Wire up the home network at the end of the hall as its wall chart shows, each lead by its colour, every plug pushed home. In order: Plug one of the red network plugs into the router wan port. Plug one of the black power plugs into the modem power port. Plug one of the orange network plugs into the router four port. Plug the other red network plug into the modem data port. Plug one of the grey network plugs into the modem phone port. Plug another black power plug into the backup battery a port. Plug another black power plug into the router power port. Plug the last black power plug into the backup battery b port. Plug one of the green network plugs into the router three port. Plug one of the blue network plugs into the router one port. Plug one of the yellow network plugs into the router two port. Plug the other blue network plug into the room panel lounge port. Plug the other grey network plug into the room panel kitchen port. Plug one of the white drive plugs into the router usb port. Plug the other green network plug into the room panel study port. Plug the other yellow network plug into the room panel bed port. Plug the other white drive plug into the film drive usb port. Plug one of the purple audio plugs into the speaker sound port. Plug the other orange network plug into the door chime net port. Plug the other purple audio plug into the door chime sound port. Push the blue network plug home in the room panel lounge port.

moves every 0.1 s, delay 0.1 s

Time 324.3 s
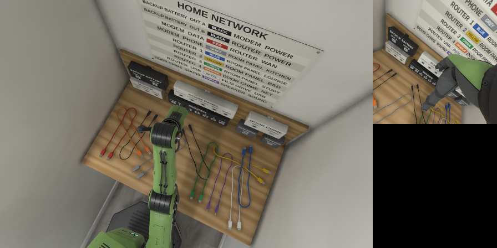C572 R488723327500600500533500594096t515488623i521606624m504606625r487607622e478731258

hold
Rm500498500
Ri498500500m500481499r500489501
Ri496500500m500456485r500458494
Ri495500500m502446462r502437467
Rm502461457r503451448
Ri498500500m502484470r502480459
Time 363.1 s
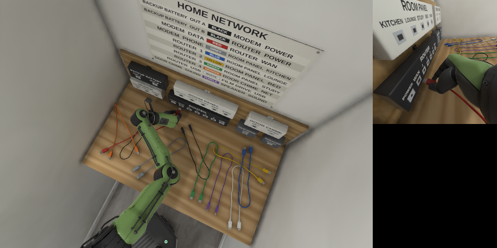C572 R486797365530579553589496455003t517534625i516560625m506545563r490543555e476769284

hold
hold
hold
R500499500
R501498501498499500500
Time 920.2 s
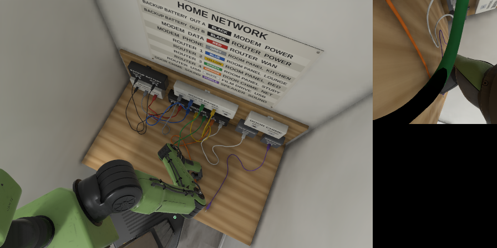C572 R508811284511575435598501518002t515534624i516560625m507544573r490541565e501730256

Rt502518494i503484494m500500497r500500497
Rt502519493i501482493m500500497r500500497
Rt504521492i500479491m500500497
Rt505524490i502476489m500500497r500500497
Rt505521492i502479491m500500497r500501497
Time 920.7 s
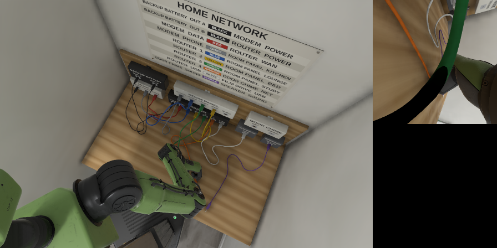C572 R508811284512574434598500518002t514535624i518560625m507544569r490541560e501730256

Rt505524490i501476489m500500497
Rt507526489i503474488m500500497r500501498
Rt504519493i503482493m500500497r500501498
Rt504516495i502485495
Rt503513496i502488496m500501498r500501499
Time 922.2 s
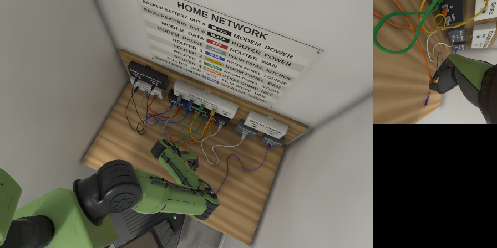C572 R504791293528571436579521558003t517535624i515561625m507545562r490543556e512722255

R501471526498469506500i502486495
R499469527500469505500
R496471524501471504500
R493475519502475504500i502487496
R493484511501484503500
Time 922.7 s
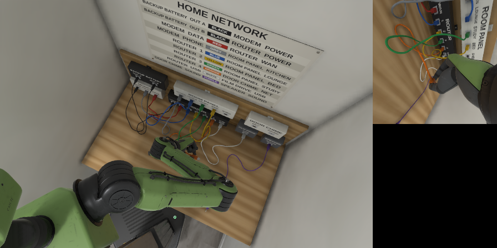C572 R505776307553574458534528590003t516535624i516560625m507545562r490543556e525709262

R497494504
R499499501500499500500
hold
hold
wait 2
B500500493
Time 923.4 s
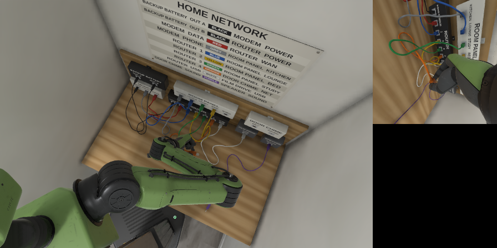C572 R504773309555575463524528593003t516535624i515561626m507545562r490543556e529704265

B500500480
R501500499 B500500463
Rt499512496i502486495 B500500449
B500500438
B500500432
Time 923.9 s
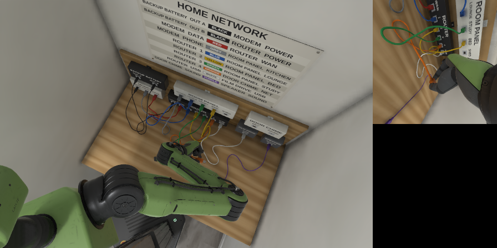C572 R515773298549575456538528589003t515535624i515560625m507545562r490543556e533703250

R500500499 B500500429
B501500429
B501500435
B501500444
B501500457
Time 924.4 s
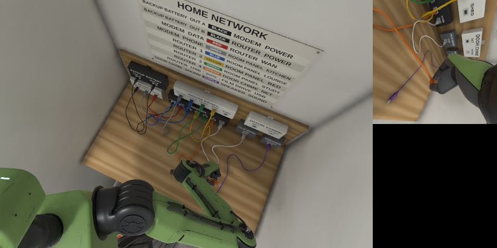C572 R529773274537575445558527577003t515535624i516560625m507545562r490543556e536703224

R499499501 B501500472
B501500487
R499500502t501513496
hold
hold
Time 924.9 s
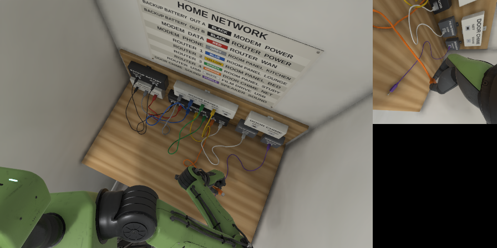C572 R531773269534575443562528574003t515535624i516560625m507545562r490543556e535703218

hold
hold
R506503508502495501500
R513507517505489502500
R520512526507483504500
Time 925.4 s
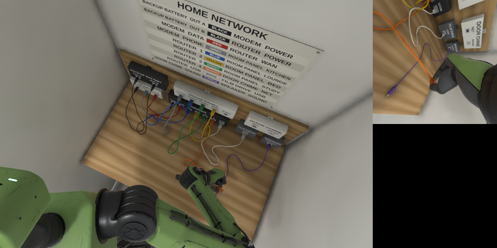C572 R534775273538577449556526579003t515535624i516560625m507545562r490543556e538700220

R523516533509479506500t502514495i502486495
R521517537509475509500t502517494i503483494
R517515538508472512500t503520492i504480492
R513512536506471514500t503523491i504477490
R510510534505472514500t503525489i504474488
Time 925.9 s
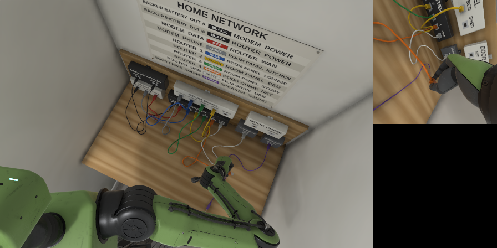C572 R544783291541588476516520597002t515535624i518560626m507545562r490543556e547687230

R506507526503479511500t504527488i501472486
R504503516502485507500t507526489i499472486e504492512
R503501511502488506500t509523491i502475489
R503499510502489506500t508516495i502483494
R503498511502489506500t506512496i502488496
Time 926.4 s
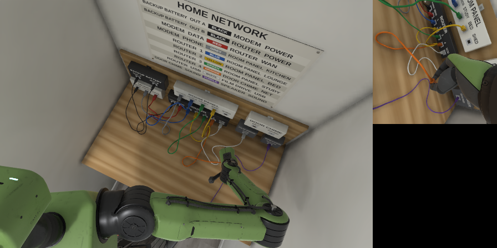C572 R546785302531595492480515597002t515535624i516560625m507545562r490543556e552677241

R504498511502488506500t503513496
R505497511502487505500t500513496
R506495510503488505500
R506493509503488505500
R506492509503488505500
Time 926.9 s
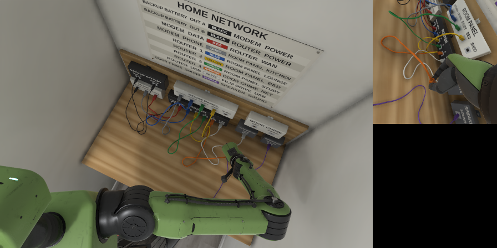C572 R549783308521598502456507590003t517535624i516560625m507545562r490543556e553673246

R507492509503488505500
R508491508504488505500
R509489508505488504500
R510487507506489503500
R511486506506489503500
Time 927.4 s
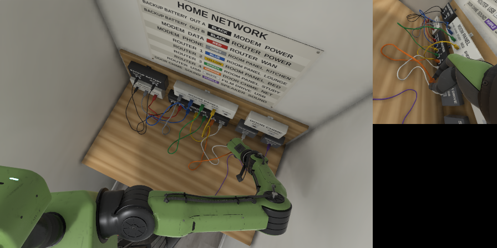C572 R553778313512598514437496578003t517535624i516560625m507545562r490543556e553672249

R511485505507488503500
R513484505508488503500
R515482505511488503500
R518478503515486502500t500513496
R520475502518485500500t500516494i502484494
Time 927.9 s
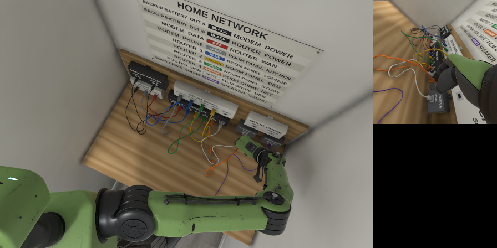C572 R560768317502594534422480559003t517534624i516560625m507545562r490543556e553675248

R520479505518488496500t501519493i503481493
R517486510517492491500t502522491i503479491
R510497515513497489500t502524490i503476489
R505505517509501489500t502516494i502483493
R502507514506503491500t501512496i501487495
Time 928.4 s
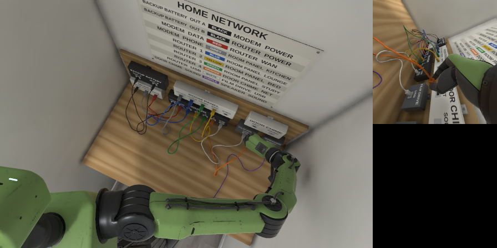C572 R568762322507582556412478543002t516535624i519560626m507545562r490543556e552679247

R502505510504503494500t502512496
R501503505
Ri501487496
R500500500500500500500
hold
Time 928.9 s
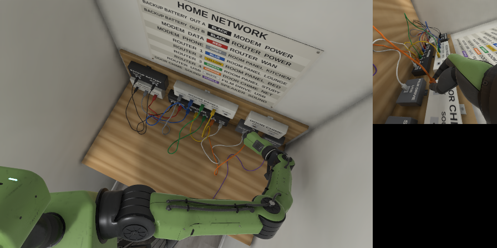C572 R569764326515579560412483545003t516535624i515561625m507545562r490543556e551681246

hold
hold
R500501502500499496500
R501502504500498492500
R502502505499497490500
R502502504499497491500
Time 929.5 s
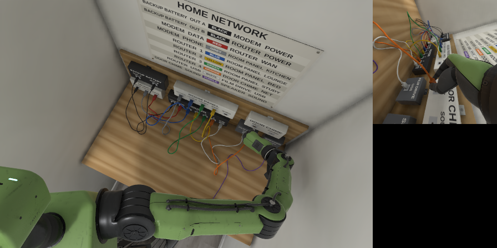C572 R569764327519578560411487544003t516535624i515561625m507545562r490543556e552680246

R501502502499498494500
hold
hold
hold
R499499500
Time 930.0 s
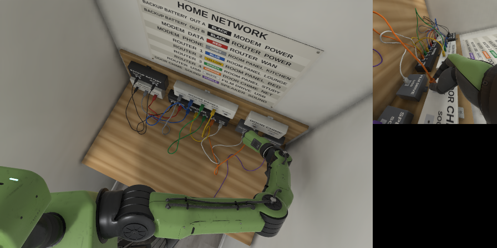C572 R570765328524576560409496541003t516535624i515561625m507545562r490543556e552679247

hold
R499499501500500499500
R500499502500500498500
R500500503501500498500
R501501504502500498500
R501501505503501497500t500512496i502486495
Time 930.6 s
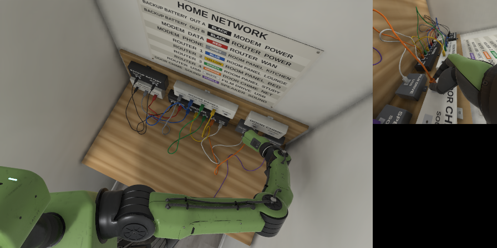C572 R570765329526575561409498541003t516535624i515561625m507545562r490543556e552678247

R501501504
R500500502501501498500
Rt500514496i502485495
R501500501
Rt500517494i503482493
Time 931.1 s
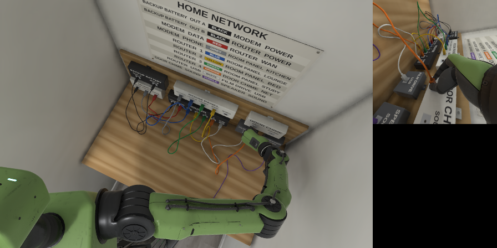C572 R570765330529573562409500542003t516535624i515560625m507545562r490543556e552679247

R501500501t501520493i504479492
Rt501521492i504478491
Rt502527488i505472487m500500501
R502500502502500499500t503534483i506465481
R504500503503500498500t504535482i508464480
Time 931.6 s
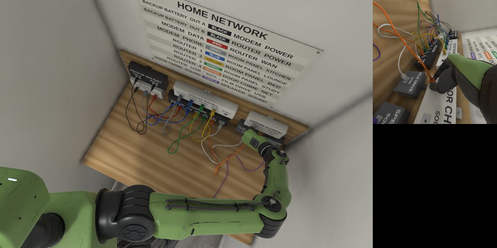C572 R570765330530572563410500543002t516536624i516560625m507545563r490543556e552680246

R505500504503501498500
R505500505503501498500
R504501504
hold
hold
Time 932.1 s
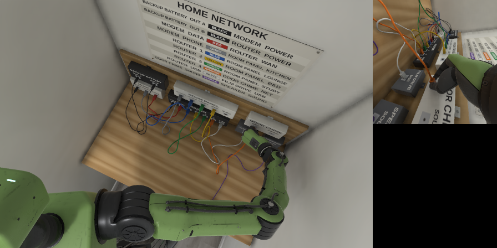C572 R571765331531569565410500543001t516536624i516560625m507545563r490543556e551682246

R504500503500501499500
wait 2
R504499504501501499500
R505499505501501498500
R506499506502501497500
R507499507502501497500
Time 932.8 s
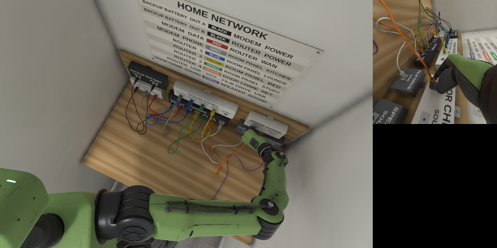C572 R571765331532568566410501543001t516536624i516560625m507545563r490543556e551683245

hold
R506500506501501499500t504535481i508464480
hold
hold
R504500503t502527488i505472487
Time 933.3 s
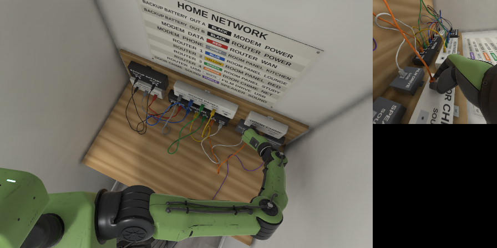C572 R572765332533566567410501543001t516536624i516560625m507545563r490543556e551684245

Rt501510497i502490497
R503501502t500499500i499501500
Rt500498500i499502500
Rt500497500i499502500
R501500501t500496500i500502500
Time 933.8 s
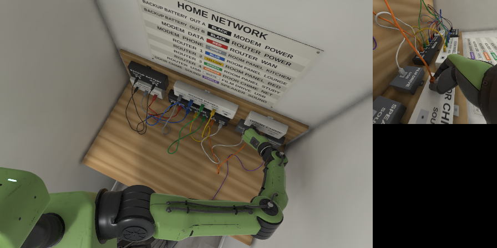C572 R573765333534566567410502544005t517534624i515564626m507545563r490543556e551684246

R500499500500500500500
Ri500502499
hold
Rt499498500i500499500m500499504r500498504
R498496498499497502500t499497500m500498507r500497506
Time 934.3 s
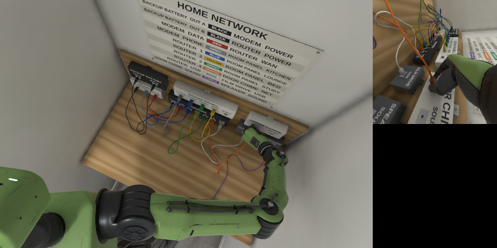C572 R573765333534566567410502543010t517531624i515567625m507545563r490543556e551684246

R495491494498493505500m499498507r500497507
R493486491499490507500m499500505r500499506
R490483487499487510500m500501504
R485478483498484513500m500500502
R479474481496482515500m500500502r500500501
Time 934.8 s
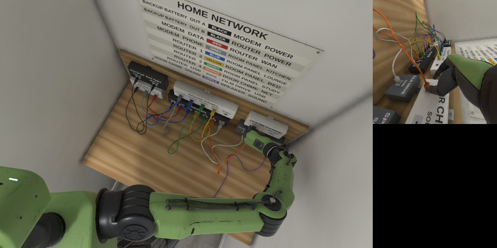C572 R569759328514570570404491528011t516528624i516565626m506543572r490540565e552680247

R473473490488485515500
R467476501479489513500
R461478509473491510500
R457480511471492508500
R454481511470493506500
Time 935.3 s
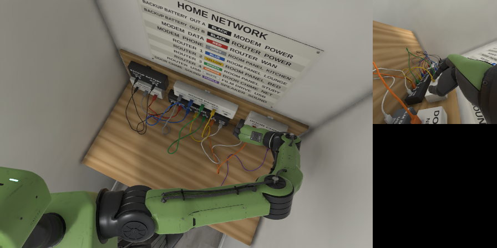C572 R549746326480590538404474513011t516528624i516565626m506543574r490540566e553662263

R452480509470495504500
R451478508470496503500
R450477507470496501500
R449475506470496499500
R450474504470497496500
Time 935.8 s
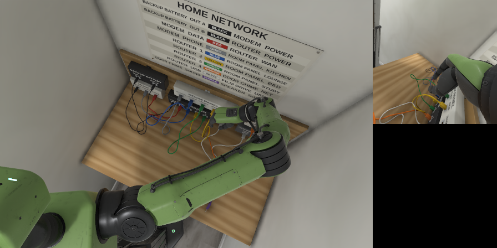C572 R525737328476596489404478518011t516528624i516565626m506543574r490540566e547647283

R456475502474498494500
R464478500479499494500
R480486499489500497500
hold
R501499498500501501500
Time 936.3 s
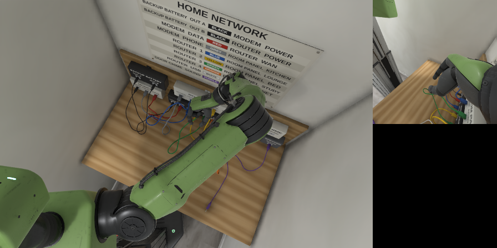C572 R508726328485588455402494521011t516528624i516565626m506543574r490540566e534635299

R502500499
R500500500500500500500
B499500499
B492500490
B480500474
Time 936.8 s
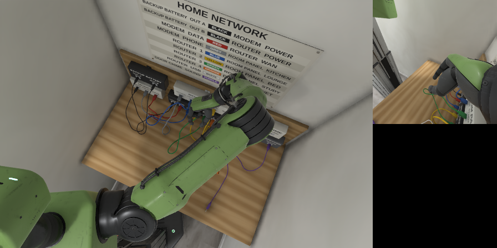C572 R508726327484588455403494521011t516528624i516565626m506543574r490540566e534635299

R502499496 B467501457
B456502444
R502498493 B450503436
B448503434
B451503438
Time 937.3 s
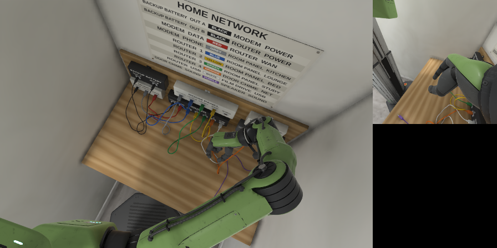C572 R526726289476588459408493539011t516528624i516565626m506543574r490540566e544635262

B458502448
B469501461
B483501479
R499501505
hold
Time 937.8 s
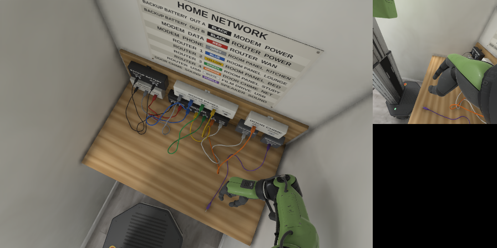C572 R533726257470588463415493552011t516528624i516565626m506543574r490540566e548635223

hold
hold
hold
B500500500
R500502500
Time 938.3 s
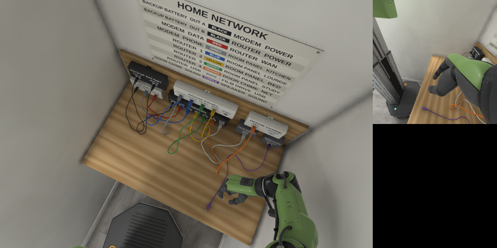C572 R533726258470588462415493552011t516528624i516565626m506543574r490540566e548635223

R500507502e500506500
R500511502e500511500
R500514500e500516500
R500517500e500518500
R499522500e500522500
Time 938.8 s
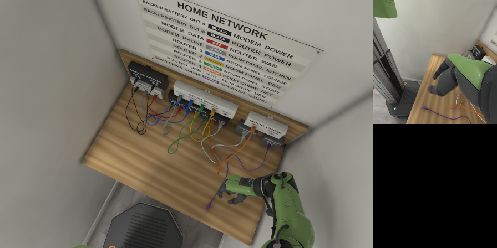C572 R533732259470588462415494552011t516528624i516565626m506543574r490540566e548641223

R499526501e500524501
R500529501e500524501
R500527501e500524501
R500525501e500523500
R500523501e500522500
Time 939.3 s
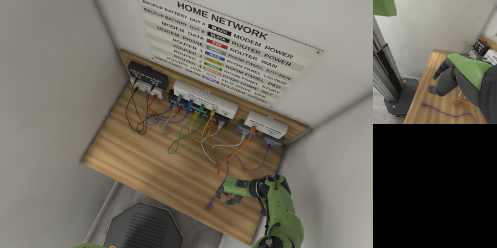C572 R533745259471588462415494552011t516528624i516565626m506543574r490540566e548652223

R500522501e500522500
R500522501e500522500
R500525501e500523500
R500525501e500523500
R500524501e500523500
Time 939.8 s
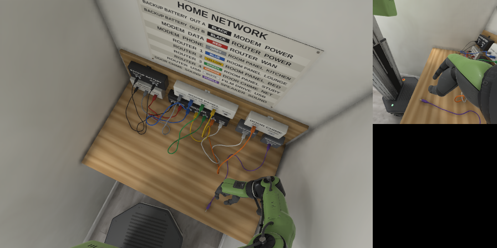C572 R533759258471588463415494552011t516528624i516565626m506543574r490540566e548667223

R500522501e500522500
R500523501e500523500
R500524501e500523500
R500524501e500523500
R499523501e500522500
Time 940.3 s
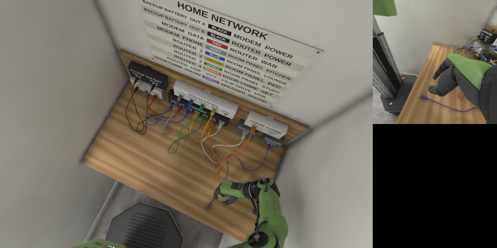C572 R533770259471588463415494552011t516528624i516565626m506543574r490540566e548677223

R499524501e500522500
R500523501e500522500
R500523501e500523500
R500524501e500523500
R500524501e500523500
